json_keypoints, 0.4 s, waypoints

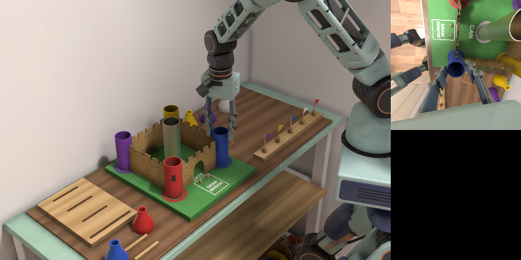R 443 -79 139, 0 0 -100, 99 -10 0, 51. Base. Camera 96 1203 986, 26 -80 -54, -95 -30 -2
{"arm": {"points": [443.4, -79.2, 259.3, 407.5, -75.7, 139.4, 478.3, -83.1, 139.1]}, "base": [0.0, 0.0, 0.000]}

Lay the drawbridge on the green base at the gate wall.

{"arm": {"points": [443.4, -79.4, 267.3, 399.8, -75.0, 147.5, 485.8, -84.0, 147.1]}}
